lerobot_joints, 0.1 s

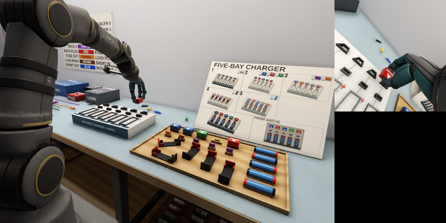R joints -25 14 -6 93 -14 39 26, 544 155 925, -1 0 -100, 100 4 -1, 21, tips 13 23 104, 17 56 105, 3 56 105. Torso joints 407. Base. Camera -40 -338 1130, 82 48 -32, 51 -86 3
{"j1.pos": -24.9, "j2.pos": 14.4, "j3.pos": -5.8, "j4.pos": 92.7, "j5.pos": -14.4, "j6.pos": 38.6, "j7.pos": 25.7, "grip.pos": 26, "thumb_x.pos": 12.9, "thumb_y.pos": 22.8, "thumb_z.pos": 104.4, "index_x.pos": 17.3, "index_y.pos": 55.9, "index_z.pos": 105.3, "middle_x.pos": 3.1, "middle_y.pos": 56.2, "middle_z.pos": 105.4, "t1.pos": 406.5, "forward.pos": 0.0, "left.pos": 0.0, "turn_left.pos": 0.0}

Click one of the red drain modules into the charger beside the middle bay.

{"j1.pos": -33.3, "j2.pos": 21.5, "j3.pos": -4.9, "j4.pos": 83.6, "j5.pos": -20.1, "j6.pos": 42.6, "j7.pos": 37.2, "grip.pos": 7, "thumb_x.pos": 14.8, "thumb_y.pos": 42.1, "thumb_z.pos": 98.2, "index_x.pos": 17.0, "index_y.pos": 42.6, "index_z.pos": 101.3, "middle_x.pos": 3.4, "middle_y.pos": 49.2, "middle_z.pos": 103.2, "t1.pos": 406.5, "forward.pos": 0.1, "left.pos": 0.1, "turn_left.pos": 0.0}
